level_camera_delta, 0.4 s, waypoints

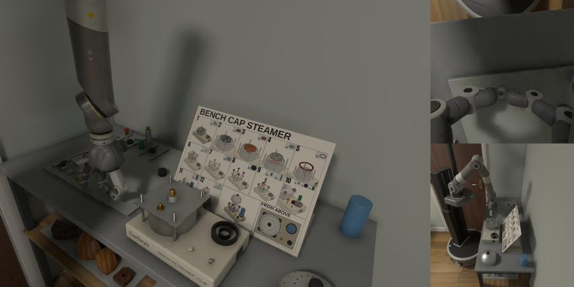R -280 506 628, 0 100 0, -77 0 64, 10, tips 0 -19 158, 30 101 174, 0 14 159, -30 101 174. Base. Camera 1342, 3 45 89, 100 -7 0

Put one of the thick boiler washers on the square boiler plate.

R618396477501498500490t500502499i500500500m500496498r500500500 B500500500
